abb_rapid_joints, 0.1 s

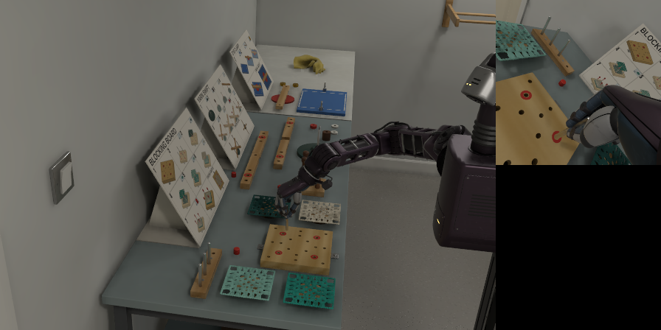R joints 43 65 -53 115 49 -58 35, 488 -236 97, 2 0 -100, 97 25 2, 0, tips 13 33 104, 20 43 106, 6 47 105, -8 35 51, -18 34 46. Torso joints 670. Base. Camera 380 1260 991, 14 -89 -44, -99 -16 3
MoveAbsJ [42.7,64.6,-53.4,114.6,49.4,-58.4,34.8], vmax, fine, tool0;
g_MoveTo 0.0;
Set_thumb [12.9,33.2,104.3];
Set_index [20.4,42.7,105.5];
Set_middle [5.7,46.7,104.9];
Set_ring [-8.2,34.6,51.3];
Set_little [-18.3,34.0,46.0];
Set_torso [670.3];
Set_base [0.0,0.0,0.0];

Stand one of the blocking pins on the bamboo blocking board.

MoveAbsJ [42.4,64.2,-53.6,113.4,49.3,-57.7,34.1], vmax, fine, tool0;
Set_thumb [13.4,37.6,102.4];
Set_index [19.9,41.3,105.0];
Set_middle [5.6,44.0,103.8];
Set_ring [-8.2,34.7,51.2];
Set_little [-18.1,34.0,45.9];
